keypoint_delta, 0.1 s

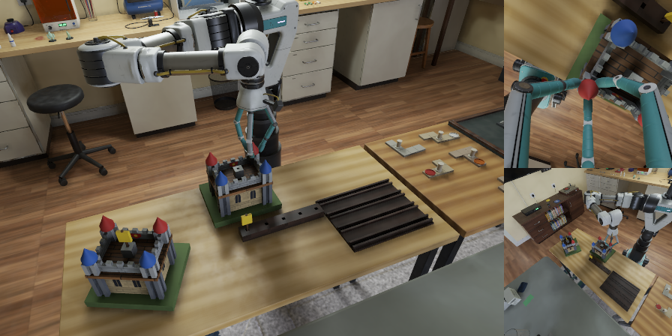R -18 579 830, -2 100 2, -94 -2 -35, 27, tips 0 -19 198, 17 10 199, -18 10 199. Base. Camera 720, -2 61 79, 100 4 0

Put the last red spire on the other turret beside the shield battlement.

R500500500485500495513501506t500506498i490495497m511494497 B500500500
